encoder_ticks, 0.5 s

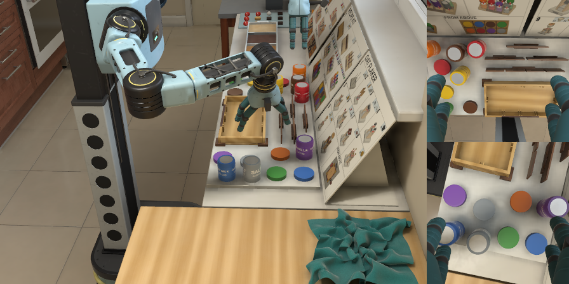R joints 67 69 -66 103 100 -86 18, 453 -274 944, -4 33 -94, 97 23 3, 112, tips 19 -66 131, 19 66 131, -19 66 131, -19 -66 131. L joints 99 19 -89 67 -84 98 -42, 558 91 1037, 0 0 -100, 0 -100 0, 112, tips 19 66 131, 19 -66 131, -19 -66 131, -19 66 131. Torso joints 683. Base. Camera 480 -1524 1673, -11 84 -54, 99 10 -5
2809,2834,1301,3222,3188,1068,2258,112,19,-66,131,19,66,131,-19,66,131,-19,-66,131,3179,2264,1040,2810,1096,3158,1576,112,19,66,131,19,-66,131,-19,-66,131,-19,66,131,683,0,0,2048

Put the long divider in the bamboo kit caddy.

3087,2661,994,3181,3106,1064,2547,112,19,-66,131,19,66,131,-19,66,131,-19,-66,131,3179,2264,1041,2811,1096,3158,1577,112,19,66,131,19,-66,131,-19,-66,131,-19,66,131,683,0,0,2048
